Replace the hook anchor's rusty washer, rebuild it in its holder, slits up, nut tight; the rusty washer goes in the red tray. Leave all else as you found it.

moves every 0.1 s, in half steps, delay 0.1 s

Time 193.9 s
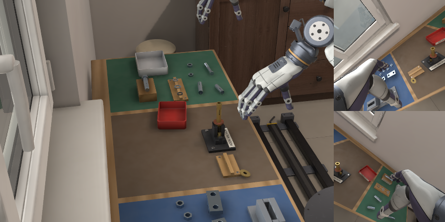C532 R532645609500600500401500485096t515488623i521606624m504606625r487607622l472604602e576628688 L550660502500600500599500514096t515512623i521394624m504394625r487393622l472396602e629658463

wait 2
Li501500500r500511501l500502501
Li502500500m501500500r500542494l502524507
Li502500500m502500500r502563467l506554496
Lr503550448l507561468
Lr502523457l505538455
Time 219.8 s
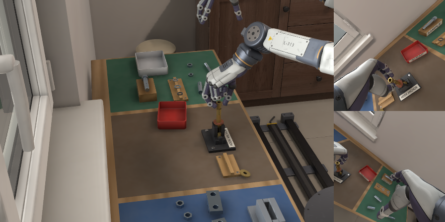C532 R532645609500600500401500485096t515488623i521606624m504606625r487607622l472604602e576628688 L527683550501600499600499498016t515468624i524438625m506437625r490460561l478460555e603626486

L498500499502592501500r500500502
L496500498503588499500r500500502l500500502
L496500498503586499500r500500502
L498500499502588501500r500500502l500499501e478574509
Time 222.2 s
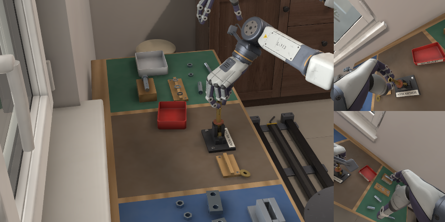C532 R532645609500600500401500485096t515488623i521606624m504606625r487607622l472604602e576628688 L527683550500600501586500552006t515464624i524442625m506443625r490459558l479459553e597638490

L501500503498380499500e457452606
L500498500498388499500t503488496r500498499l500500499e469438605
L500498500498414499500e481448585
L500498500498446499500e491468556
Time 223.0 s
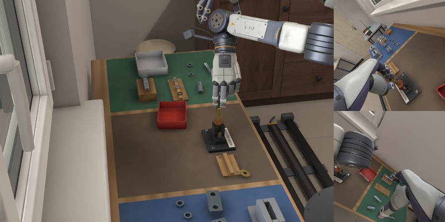C532 R532645609500600500401500485096t515488623i521606624m504606625r487607622l472604602e576628688 L527683550500600500506500600006t516464624i524442625m506443625r490457556l478458551e587626518

hold
L500500500500514500500t501493498i499504499m500503499
L501498498500532500500t499500500i500501500m500501500
L501498498500566500500t500502500i500498500m500498500e522480448
L501500498500596500500t500504500i500496500m500496500
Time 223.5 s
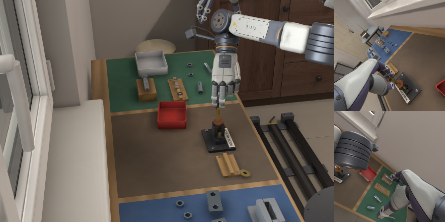C532 R532645609500600500401500485096t515488623i521606624m504606625r487607622l472604602e576628688 L527683550500600500516500599008t516465624i524442625m506443625r490457556l478458551e587626516

L501500498500614500500e545484408
L503500499502616501500i500498500m500498500
L501500498502616501500m500498500r500501502l500501501
L501500498502616501500r500502506l501502505e554522408
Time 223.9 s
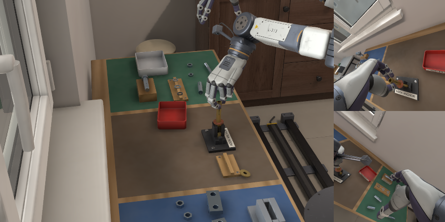C532 R532645609500600500401500485096t515488623i521606624m504606625r487607622l472604602e576628688 L527683550500600500578500563015t516469624i524438625m506439625r490457556l478458551e595623499

L501500498500612500500t499500500r500501504l500501504
L500500500500606500500i499499500m500499500r500503504l501502504e544516441
L498500499503598499500r500502504l501502503
L498500499503592499500l501501503
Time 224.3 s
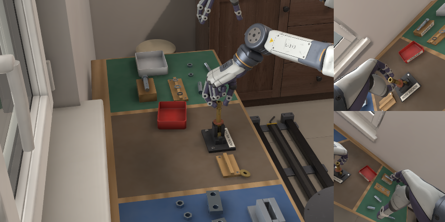C532 R532645609500600500401500485096t515488623i521606624m504606625r487607622l472604602e576628688 L527683550500600499599500489016t515469624i524438625m506438625r490459561l478460555e605627483

L498500499503588499500
L498500499502588501500r500500502l500500501
L496500498502588501500l500500501e478580507
L498502499500592500500r500499501l500500501e460594529
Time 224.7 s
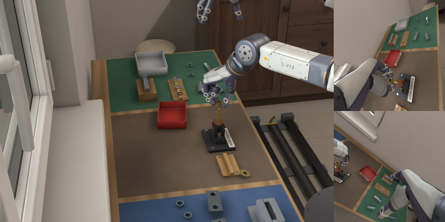C532 R532645609500600500401500485096t515488623i521606624m504606625r487607622l472604602e576628688 L527683550500600500573500432017t515469624i523437625m506437625r490461564l479461558e606635480

L498504499498602499500r500499501e447576556
L500502500500600500500t500496500i500505500m500505500
L499500502502576501500
L500500500500540500500t500496500i500505500m500505500
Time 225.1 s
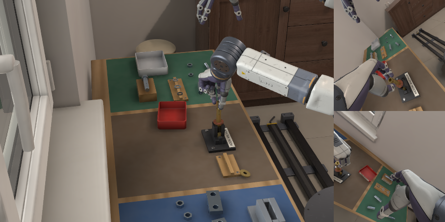C532 R532645609500600500401500485096t515488623i521606624m504606625r487607622l472604602e576628688 L527683549500600500514500401015t515468624i523438625m506438625r490460566l478461559e598650488

L500498500498502499500t500501500i500506500m500505500
L501500498498466499500t500498499i500501499m500501499
L501500498499428502500t501492497i499503498m500502498r500500499l501499499
L501500498499404502500t502485495i499503498m500504497r500500497l501500497e551482436
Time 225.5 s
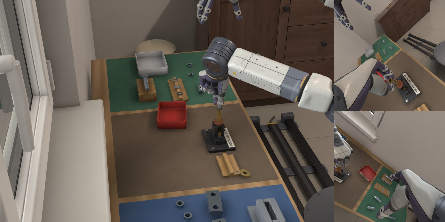C532 R532645609500600500401500485096t515488623i521606624m504606625r487607622l472604602e576628688 L527683550500600500507500400010t515468625i524443626m506443626r490460566l478461559e596650490

L502498501500398500500t502486496i499505499m500506498l501500497
L502498501502402501500t502487496i499506498m500507497r500500497l501500497
L501498503502406501500r500500497l501500498
L501498503500406500500r500500497l500500498
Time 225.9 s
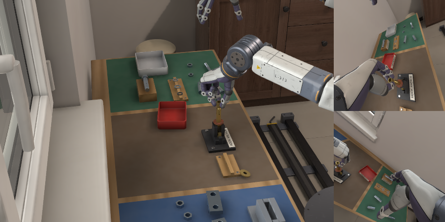C532 R532645609500600500401500485096t515488623i521606624m504606625r487607622l472604602e576628688 L527683549500600499568499427007t515464624i524443625m506442625r490460563l479461556e605646480

L501498503500404500500r500500497l500500498
L499498502499398502500
L499498502499394502500r500499497l500499498
L499498502500388500500
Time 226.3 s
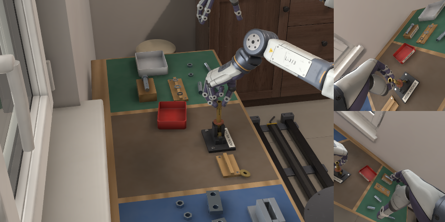C532 R532645609500600500401500485096t515488623i521606624m504606625r487607622l472604602e576628688 L527683550500600500599500485007t515464624i524443625m506442625r490460559l479461554e604640481

L499498502500382500500
L497498501500380500500r499499499l500499499e442484592
L499500502498380499500e446474601
L501500503499380497500e456450608
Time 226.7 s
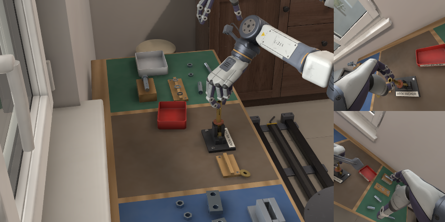C532 R532645609500600500401500485096t515488623i521606624m504606625r487607622l472604602e576628688 L527683550500600501580500560007t515464624i524443625m506442625r490459557l479460552e594637495

L501498503498386499500r500499499l500499499e467440609
L500498500498414499500e481448585
L500498500498450499500t501491498i499504499m500506498e493466553
L501498498500488500500t500497499i500501499m500502499
